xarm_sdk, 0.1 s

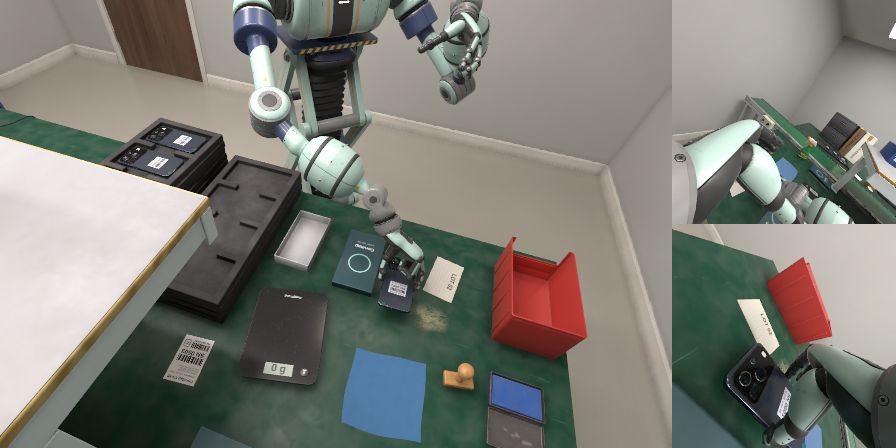R 752 -133 53, 36 -34 -87, 69 73 1, 50, tips 15 3 125, 15 90 126, 6 45 62, -10 43 56. L 487 62 459, 17 -88 -44, -98 -19 0, 96, tips 15 12 123, 21 -106 124, 4 -106 125, -13 -107 122. Camera 1102 -531 789, -58 34 -74, 44 89 6
right.set_servo_cartesian([751.7, -133.3, 52.5, 179.7, 29.7, 136.5])
right.set_gripper_position(441)
right.move_thumb(15.1, 2.7, 124.8)
right.move_index(15.4, 90.4, 125.9)
right.move_middle(6.1, 44.7, 62.4)
right.move_ring(-10.5, 42.8, 55.7)
left.set_servo_cartesian([487.4, 61.9, 458.7, -179.9, -64.1, -79.3])
left.set_gripper_position(850)
left.move_thumb(15.0, 11.9, 123.1)
left.move_index(21.1, -105.6, 124.2)
left.move_middle(4.0, -106.2, 125.3)
left.move_ring(-12.6, -106.9, 121.5)

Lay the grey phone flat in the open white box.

right.set_servo_cartesian([735.4, -144.0, 89.2, 179.3, 27.5, 135.8])
right.set_gripper_position(312)
right.move_thumb(14.9, 17.5, 124.8)
right.move_index(16.4, 75.5, 126.0)
right.move_middle(6.1, 44.7, 62.3)
right.move_ring(-10.4, 42.1, 56.1)
left.set_servo_cartesian([486.6, 61.6, 459.0, -179.7, -64.1, -79.5])
